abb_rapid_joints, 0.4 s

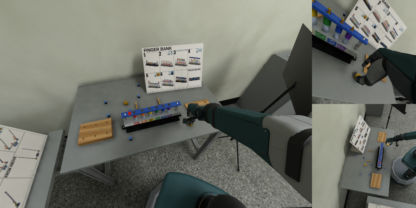R joints -24 -7 141 9 2, 410 171 876, -1 2 -100, 93 38 0, 22, tips 15 21 124, 15 72 125, 6 43 74. Torso joints 480. Base. Head 22 50. Camera 11 202 1428, 59 24 -77, 38 -93 0
MoveAbsJ [-23.7,-7.0,141.2,8.9,1.9], vmax, fine, tool0;
g_MoveTo 21.5;
Set_thumb [15.2,21.3,124.1];
Set_index [15.5,72.2,125.2];
Set_middle [6.3,43.5,74.4];
Set_torso [480.4];
Set_base [0.0,0.0,0.0];
Set_head [22.3,50.1];

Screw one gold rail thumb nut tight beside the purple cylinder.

MoveAbsJ [-20.9,-3.8,141.8,5.2,-0.2], vmax, fine, tool0;
g_MoveTo 21.8;
Set_thumb [15.3,20.7,124.0];
Set_index [15.5,72.5,125.1];
Set_middle [6.2,43.3,74.3];
Set_base [-0.1,0.0,0.0];
